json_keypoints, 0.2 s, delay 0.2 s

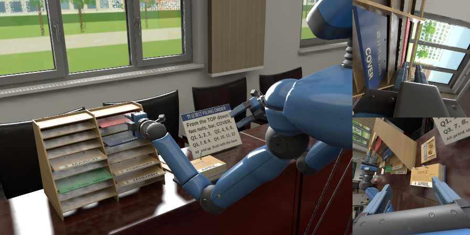R 589 -87 1031, 49 70 -51, 25 -68 -69, 94. L 788 341 1075, 100 0 -1, 1 0 100, 20. Base. Camera -483 953 1509, 79 -53 -30, -57 -82 -3
{"right": {"points": [530.1, -171.2, 1092.9, 574.6, -48.0, 1070.7, 603.2, -125.3, 992.0]}, "left": {"points": [668.4, 340.6, 1075.2, 788.5, 340.5, 1094.7, 788.3, 340.6, 1054.3]}, "base": [0.0, 0.0, 0.000]}

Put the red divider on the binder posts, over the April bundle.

{"right": {"points": [530.0, -171.2, 1092.9, 574.5, -48.0, 1070.8, 603.2, -125.3, 992.0]}, "left": {"points": [675.7, 340.9, 1064.8, 795.8, 340.8, 1084.8, 795.7, 340.9, 1044.5]}, "base": [0.0, -0.1, 0.000]}
